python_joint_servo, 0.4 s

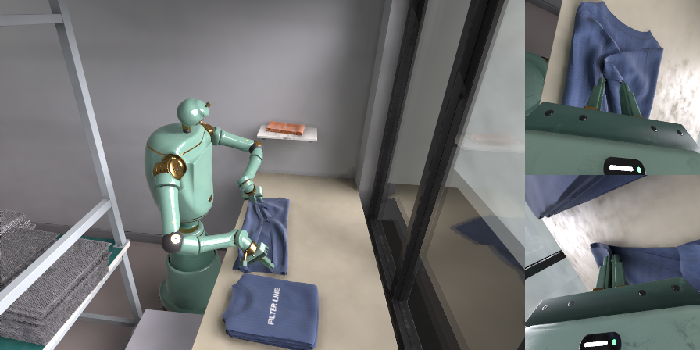R joints 28 51 -50 100 27 -54 -16, 534 -306 827, 71 2 -70, -70 5 -71, 3. L joints 78 19 -108 111 104 -135 66, 390 146 882, 25 49 -83, 94 6 32, 27. Torso joints 362. Base. Camera 676 -1376 1877, -15 87 -47, 98 17 1
right.servo_j([0.488, 0.882, -0.876, 1.748, 0.474, -0.937, -0.283])
right.gripper.move(0.003)
left.servo_j([1.370, 0.340, -1.882, 1.929, 1.824, -2.360, 1.150])
left.gripper.move(0.027)
torso.move(0.362)
base.move(0.000, 0.000, 0.000)

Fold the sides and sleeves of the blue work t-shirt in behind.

right.gripper.move(0.006)
left.servo_j([1.366, 0.343, -1.770, 1.786, 1.912, -2.263, 1.092])
left.gripper.move(0.030)
